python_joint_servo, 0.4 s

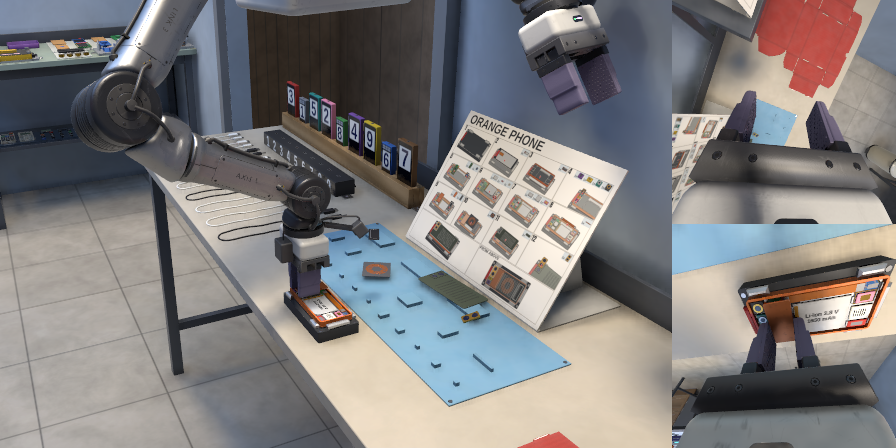R joints 21 50 -90 111 24 -64 3, 204 -227 48, 0 0 -100, 97 -25 0, 25. L joints 77 -3 -80 73 42 -86 -108, 624 -117 441, 56 0 -83, -1 -100 -1, 63. Torso joints 603. Base. Camera 1060 -900 645, -69 60 -41, 66 75 0
right.servo_j([0.370, 0.866, -1.563, 1.945, 0.424, -1.119, 0.054])
right.gripper.move(0.025)
left.servo_j([1.342, -0.047, -1.394, 1.267, 0.725, -1.496, -1.886])
left.gripper.move(0.063)
torso.move(0.603)
base.move(0.000, 0.000, 0.000)

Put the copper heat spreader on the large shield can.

right.servo_j([0.368, 0.861, -1.564, 1.933, 0.423, -1.112, 0.051])
right.gripper.move(0.022)
